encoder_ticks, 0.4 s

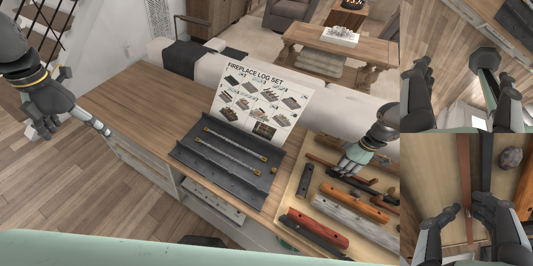R joints 82 50 -126 45 -61 28 -60, 517 -582 40, -10 6 -99, -87 48 12, 22, tips 0 -21 145, 23 19 147, 0 19 147, -23 20 147. L joints 160 62 -140 131 -84 31 -123, 376 342 382, 0 0 -100, 0 -100 0, 126, tips 0 76 145, 23 -74 147, 0 -74 147, -23 -74 147. Torso joints 749. Base. Camera 129 6 732, 60 5 -80, 8 -100 0
2987,2617,616,2559,1355,2364,1368,22,0,-21,145,23,19,147,0,19,147,-23,20,147,3873,2755,455,3543,1087,2399,651,126,0,76,145,23,-74,147,0,-74,147,-23,-74,147,749,0,0,2048

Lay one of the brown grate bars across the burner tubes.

2990,2631,623,2584,1355,2348,1374,35,0,-25,145,23,23,146,0,27,147,-23,24,147,3873,2755,455,3543,1087,2400,651,126,0,76,145,23,-74,147,0,-74,147,-23,-74,147,749,0,0,2048
